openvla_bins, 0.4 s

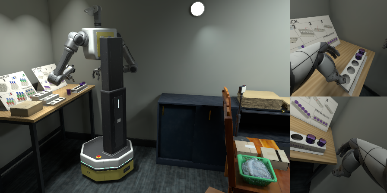R -585 -218 2707, -18 90 39, -78 -37 50, 53, tips 13 16 134, 26 85 135, 7 85 135, -11 44 71. L -797 -184 2468, 35 70 63, 71 24 -66, 80, tips 11 -3 134, 26 -99 136, 7 -99 136, -11 -44 71. Base. Camera 665, 1 -96 -28

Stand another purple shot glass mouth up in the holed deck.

128 128 128 128 128 128 131 128 128 128 128 128 128 128 128 128 128 128 128 108 156 58 128 129 127 196 128 128 128 128 128 128 128 128 128 128 128 128 128 128 128
